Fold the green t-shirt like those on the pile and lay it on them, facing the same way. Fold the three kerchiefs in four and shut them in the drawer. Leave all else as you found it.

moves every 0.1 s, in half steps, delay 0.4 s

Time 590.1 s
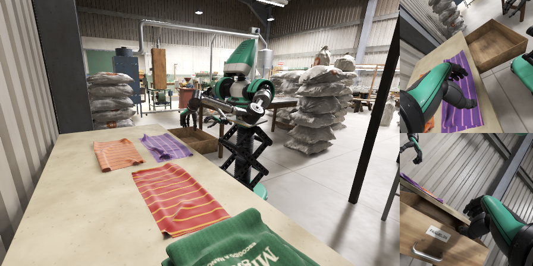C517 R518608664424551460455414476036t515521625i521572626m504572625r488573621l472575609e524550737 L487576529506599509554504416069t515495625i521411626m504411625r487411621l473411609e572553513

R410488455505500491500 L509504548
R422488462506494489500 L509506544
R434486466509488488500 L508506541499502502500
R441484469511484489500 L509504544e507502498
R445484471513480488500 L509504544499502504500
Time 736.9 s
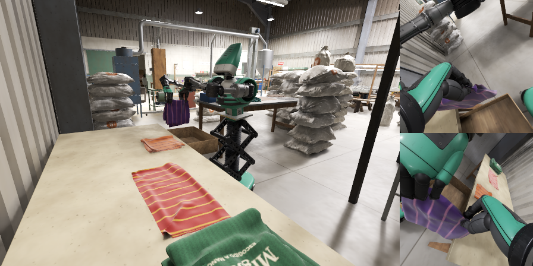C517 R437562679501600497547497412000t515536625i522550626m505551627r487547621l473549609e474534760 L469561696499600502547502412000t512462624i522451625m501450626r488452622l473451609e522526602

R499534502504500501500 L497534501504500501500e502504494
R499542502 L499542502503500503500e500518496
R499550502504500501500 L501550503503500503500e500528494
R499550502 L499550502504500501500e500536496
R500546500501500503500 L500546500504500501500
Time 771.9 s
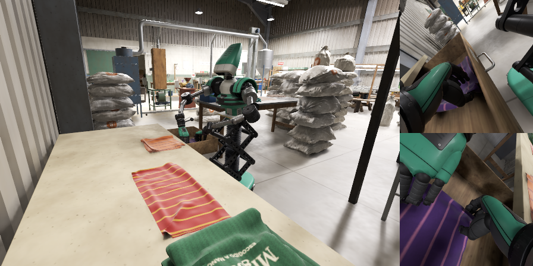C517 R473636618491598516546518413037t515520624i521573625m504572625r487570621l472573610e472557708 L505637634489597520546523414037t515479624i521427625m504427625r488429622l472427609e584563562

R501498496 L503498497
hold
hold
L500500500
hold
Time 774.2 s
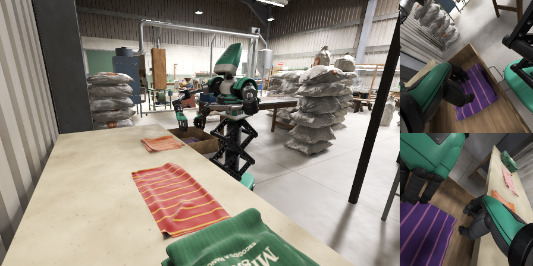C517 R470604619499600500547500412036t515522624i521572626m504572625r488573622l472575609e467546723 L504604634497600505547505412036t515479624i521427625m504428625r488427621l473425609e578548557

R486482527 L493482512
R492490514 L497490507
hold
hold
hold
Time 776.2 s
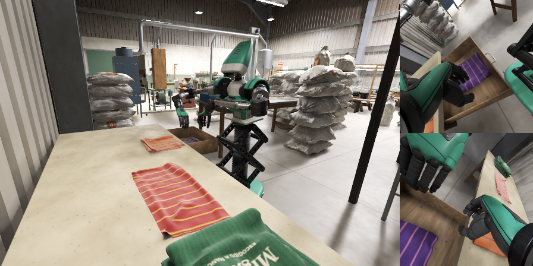C517 R476594587501600498547497412036t515522624i521572626m504572625r488573622l472575609e482544686 L515594596499600502547502412036t515479624i521427625m504428625r488427621l473425609e587545511

B510553500
B509546500
B507538499
B505528500
R500500506498500499500 B504519500
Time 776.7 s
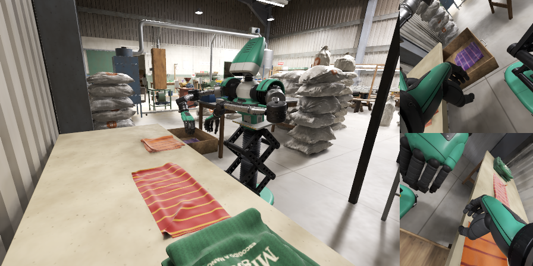C517 R487594554501600498547498412036t515522624i521572626m504572625r488573622l472575609e492544654 L526594563499600502547503412036t515479624i521427625m504428625r488427621l473425609e597545480

R500498506
B502502500
B507500500
B513500499
B518500500
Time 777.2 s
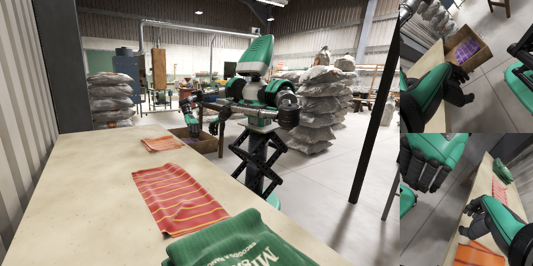C517 R492594538501600498547498412036t515522624i521572626m504572625r488573622l472575609e496544641 L531594547499600502547503412036t515479624i521427625m504428625r488427621l473425609e601545466

B523501500
B528501499
B531501499
B534501499
B537501499
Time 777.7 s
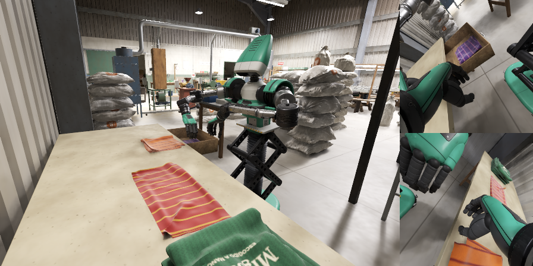C517 R487594536501600497547497412036t515522624i521572626m504572625r488573622l472575609e490544638 L525594545499600502547502412036t515479624i521427625m504428625r488427621l473425609e594545463

B538501499
B538501500
R500500500 B538501500
B537501499
B534501499
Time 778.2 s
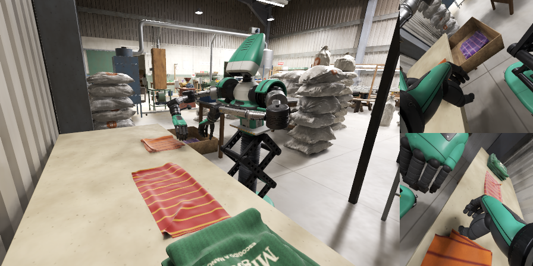C517 R471594527501600497546497411036t515522624i521572626m504572625r488573622l472575609e473544629 L509594536499600502547502412036t515479624i521427625m504428625r488427621l473425609e577545453

B531501499
B527501499
B523501500
B518501500
B512500500
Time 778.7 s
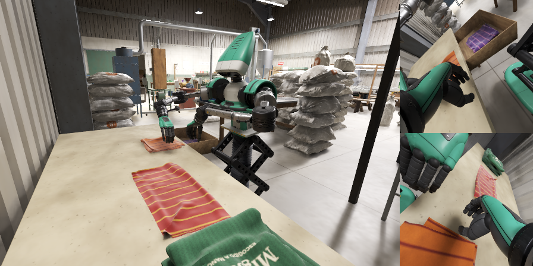C517 R453594517501600497546497411036t515522624i521572626m504572625r488573622l472575609e457544619 L492594526499600502547502412036t515479624i521427625m504428625r488427621l473425609e560545444

B506500500
hold
hold
hold
hold
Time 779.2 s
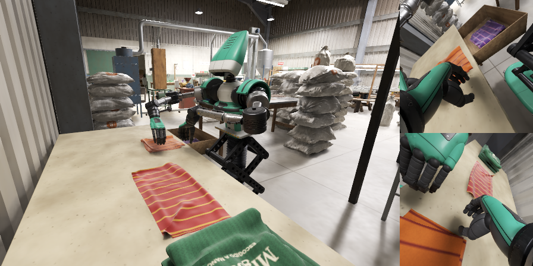C517 R445594512501600498546497411036t515522624i521572626m504572625r488573622l472575609e450544615 L483594521499600502546502411036t515479624i521427625m504428625r488427621l473425609e553545439

R497500501t500499501i500501500l500501500 L497500501i500499500m500499500r500499500
R494496511t500493501i500506500m500506500r500506500l500506500 L491494514t500506500i500494500m500493500r500493500l500494500
R488490521t500492500i500508500m500508500r500508500l500507500 L483490528t500507500i500492500m500492500r500492500l500493500
R477486532l500506500 L472488539l500494500
R472486541 L464486549t500503500
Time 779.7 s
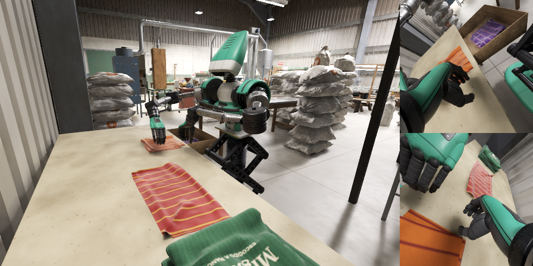C517 R445594512501600497546497411036t515522624i521572626m504572625r488573622l472575609e450544615 L483594521499600502546502411036t515479624i521427625m504428625r488427621l473425609e553545439

R467488547 L458486559
R465490553 L456486565
R464492555 L456490565e433496541
R463492552 L456492565e436494544
R463494552502498501500 L457494563e441498548
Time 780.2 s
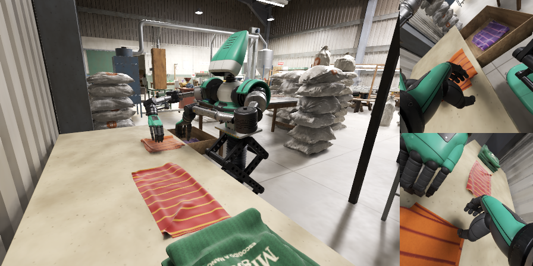C517 R439591520501600497546497411052t515514624i521580626m504580626r488581622l472582609e451543622 L477592531499600502546502411051t515486624i521420625m504420626r488419621l473418609e539546445

R462496554 L459496564e445500550
R465498553 L459496564502498501500e449500551
R465500553 L459500564e452500554
R465502553 L459502562
R464508555 L460508560
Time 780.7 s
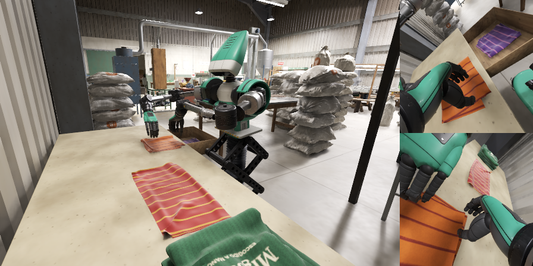C517 R430590533501600497547497412052t515514624i521580626m504580626r488581622l472582609e453542629 L466590547500600502546502411051t515486624i521420625m504420626r488419621l473418609e525545456

R465520553 L460518560
R465530553 L462528560
R466536549 L464534555
R472536545 L470534546
R478528535 L476528536
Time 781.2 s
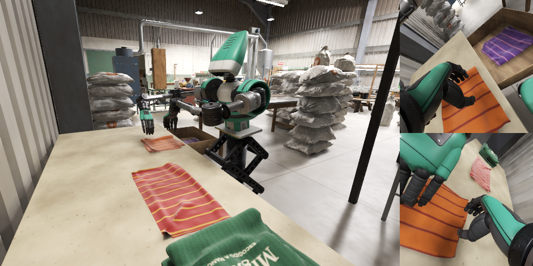C517 R420591549501600497547497412052t515514624i521580626m504580626r488581622l472582609e456542637 L454591566500600502547502412051t515486624i521420625m504420626r488419621l473418609e510546475

R484522524 L483522528
R491512512 L492512516
hold
R500498500
hold
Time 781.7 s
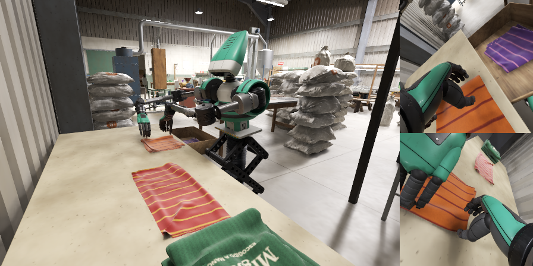C517 R412599561501600497547497412052t515514624i521580626m504580626r488581622l472582609e457543639 L446598578500600502547502412051t515486624i521420625m504420626r488419621l473418609e506549487

hold
hold
R502504501 L500504500
R502508501 L500510500
R501514503 L500514500
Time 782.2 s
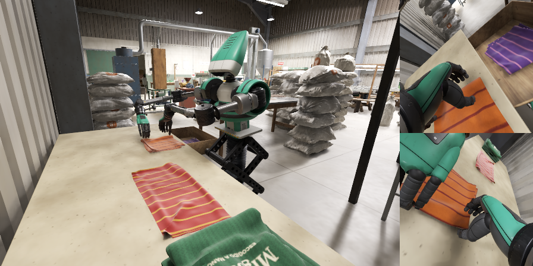C517 R411601562501600498547498412052t515514624i521580626m504580626r488581622l472582609e457544639 L444600580499600502547503412051t515486624i521420625m504420626r488419621l473418609e505550489

R501518503 L499516502
R503522503 L499520502e500502504
R503522503 L499522502
R501520503 L499520502
R501520503 L501520503
R501516503 L499514502
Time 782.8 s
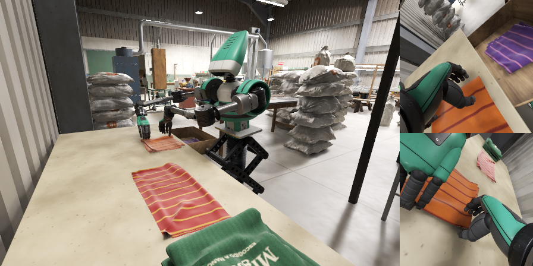C517 R411604563501600498547498412052t515514624i521580626m504580626r488581622l472582609e457545639 L444603580499600502547502412051t515486624i521420625m504420626r488419621l473418609e505551490

R501510503 L499510502
R501504503
L500506500
R499504502
hold
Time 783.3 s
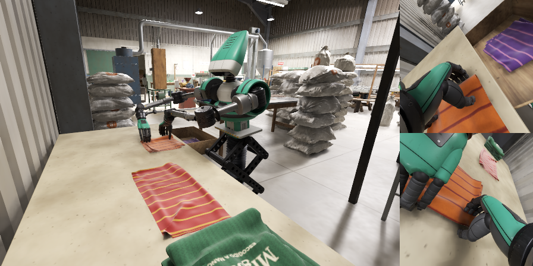C517 R412609563501600498547497412052t515514624i521580626m504580625r488581622l472582609e458546639 L444608581499600502547503412052t515487624i521420625m504420626r488419621l473418609e506553492

R500504500t500504500i500497500m500497500r500497500l500498500 Lt501496501i500503501m500503500r500503500l500502500
R501504498t500506500i500495500m500495500r500495500l500495500 L501506496t501494500i500505500m500505499r500505500l500504500
R501504496i500495500r500495500 L502506494i500505500m500505500r500505500
R501504496t500505500i500495500m500495500r500495500l500495500 L502508494t501495500i500505500m500505500r500505500l500504500
R503504497t500504500i500494500m500495500r500495500l500495500 L502506494t501495500i500505500m500505500r500505500l500504500
R503504497t500504500i500494500m500495500r500495500l500495500 L502506494i500505500m500505500r500505500l500504500
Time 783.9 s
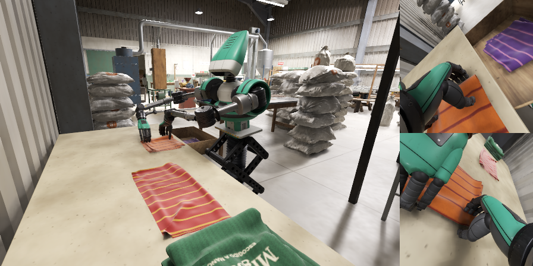C517 R412609563501600497547497412050t515515624i521579626m504579625r488579622l472581609e458546639 L444608581499600502547502412051t514487624i521421626m504421626r488421621l473419609e506553492

R501506496t500504500i500494500m500495500r500495500l500495500 L503506493t501496500i500505500m500505500r500505500l500504500
R501506496t500504500i500494500m500495500r500495500l500495500 L503506493t500496500i500505500m500505500r500505500l500504500
R501506496t500504500i500494500m500495500r500495500l500495500 L503506493t500496500i500505500m500505500r500505500l500505500
R501506496t500504500i500493500m500495500r500494500l500495500 L502506494t501496500i500505500m500505500r500505500l500505500
R501506496t500504500i500493500m500495500r500494500l500494500 L502506494t501497500i500505500m500505500r500505500l500505500
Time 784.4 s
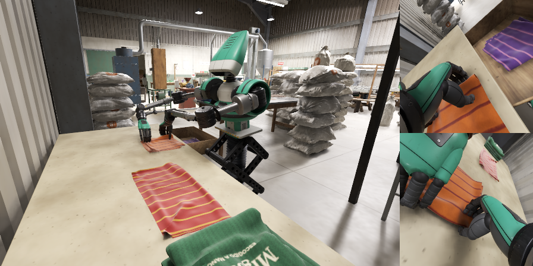C517 R413609562501600497547497412036t515521624i521572626m504572625r488572622l472573609e457547638 L445608579499600502547502412037t515481624i521429625m504429625r488429621l473425609e506553490

R501506496t500505500i500493500m500495500r500494500l501494500 L502506494t500497501i500505500m500505500r500505500l500505500
R503506497t500505500i500492499m500495500r500494500l501494500 L503506493t500497501i500505500m500505500r500505500l500505500
R503506497t500506500i500492499m500495500r500494500l500494500 L503506493500500500500t500497501i500505500m500505500r500505500l500506500
R501506496t500507499i500492499m500495500r500494500l500495500 L503506493t501495500i500506500m500506500r500505500l500506500
R502506494t500509499i500493500m500495500r500494499l500495500 L503506493t501495500i500506500m500506500r500505500l500506500
